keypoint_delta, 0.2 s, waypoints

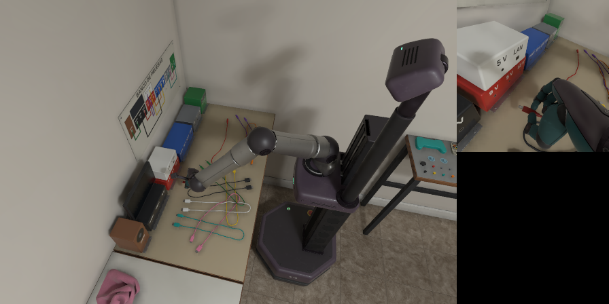R -210 1157 739, -37 93 3, 8 0 100, 0, tips 17 34 107, 19 55 108, 7 45 63, -11 43 56, -22 42 51. Base. Camera 1220, 0 78 63, 100 0 0

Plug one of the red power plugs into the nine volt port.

R469527503498500515501500505t501507497i501492495m500499500r500500500l500500500 B500500500
